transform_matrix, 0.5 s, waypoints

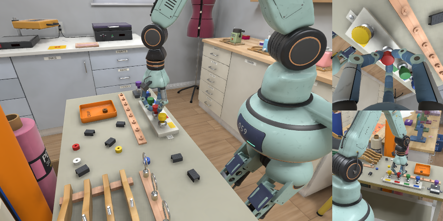R 374 -139 67, 0 0 -100, 41 -91 0, 21, tips 0 -18 146, 18 7 146, -13 12 146. Base. Camera 507 478 412, -23 -84 -50, -96 26 1
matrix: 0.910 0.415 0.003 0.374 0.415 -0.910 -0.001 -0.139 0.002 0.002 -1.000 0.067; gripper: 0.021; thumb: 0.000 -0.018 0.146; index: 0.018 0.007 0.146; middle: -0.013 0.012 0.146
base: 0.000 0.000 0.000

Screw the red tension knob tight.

matrix: 0.903 0.430 0.003 0.375 0.431 -0.903 -0.001 -0.139 0.002 0.002 -1.000 0.068; gripper: 0.033; thumb: 0.000 -0.025 0.147; index: 0.023 0.011 0.147; middle: -0.019 0.015 0.146
